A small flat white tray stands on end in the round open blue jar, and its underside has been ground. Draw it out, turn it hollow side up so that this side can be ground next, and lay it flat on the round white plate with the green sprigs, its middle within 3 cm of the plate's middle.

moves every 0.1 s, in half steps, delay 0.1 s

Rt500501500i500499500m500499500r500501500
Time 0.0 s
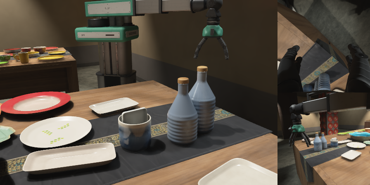C517 R589548553500600500594500466126t518426647i518574647m482574647r482426647e570487568

R489500490500502500500t500509500i500491500m500491500r500509500
R472500476500506500500t500512500i500488500m500488500r500512500
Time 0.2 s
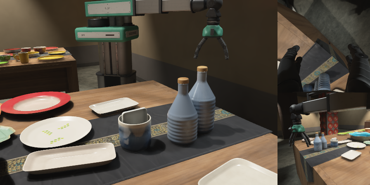C517 R589548553500600500594500466126t518427647i518573647m482573647r482427647e570487568

R451500458500508500500t500511500i500489500m500489500r500511500
R437500445500510500500t500508499i500490499m500490499r500510499
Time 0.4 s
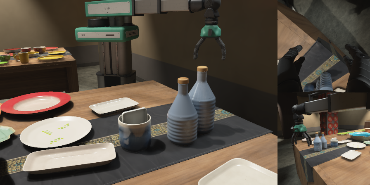C517 R585548549500600500593500463112t518436647i518564647m482564647r482436647e567487566

R428500433500514500500t500506500i500489500m500489500r500511500
R423500428500516500500t500505500i500489500m500489500r500511500
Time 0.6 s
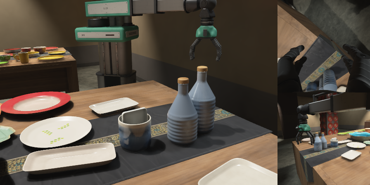C517 R578548542500600500591500459101t518441647i518558647m482558647r482442647e561487561

R423500426500514500500t500506500i500488500m500488500r500512500
R423500426500514500500t500507500i500489500m500489500r500511500
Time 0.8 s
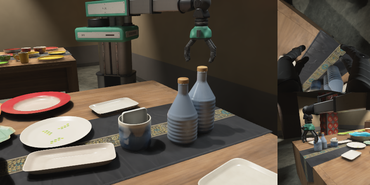C517 R569548534500600500589500454092t518444647i518551647m482551647r482449647e553487554

R425500426498516500500t500508500i500489500m500489500r500511500
R426500423499516502500t500508500i500488500m500488500r500512500
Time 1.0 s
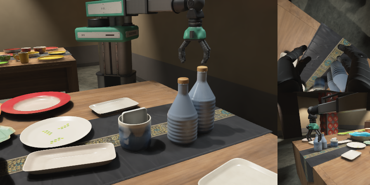C517 R560548526501600501586500449080t518448647i518545647m482545647r482455647e545487546

R428500423500514502500t500509500i500488500m500488500r500512500
R428500423500514500500t500509500i500489500m500489500r500511500
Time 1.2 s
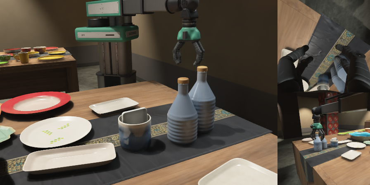C517 R552548517500600500583500444069t518453647i518538647m482538647r482462647e539487539

R427500421498516500500t500509500i500495500m500495500r500505500
R429500420498514500500t500512500i500496500m500496500r500504500
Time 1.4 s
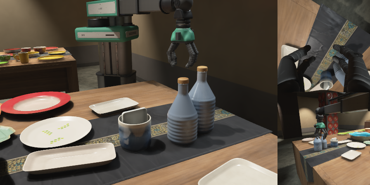C517 R544548509500600500579500439057t518459647i518532647m482532647r482468647e532487531

R431500418500514500500t500501499i500497499m500497499r500503499
R433500417500516500500t500507499i500486497m500486497r500514497
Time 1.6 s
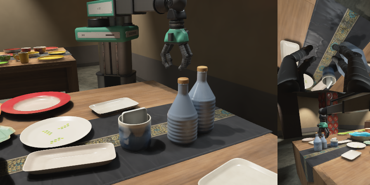C517 R536548500501600500576500435049t518466647i518530647m482530647r482470647e525487523

R433500417499516502500t500504500i500499500m500499500r500501500
R435500417499514502500t500508499i500492498m500492498r500508498
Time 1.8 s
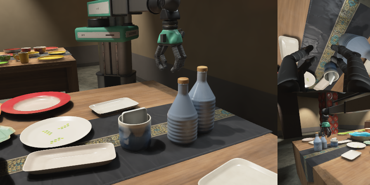C517 R529548490501600500572500430041t518467646i518524645m482524645r482476645e518487514

R434500415500514500500t500503500i500506501m500506501r500494501
R436500415500514500500
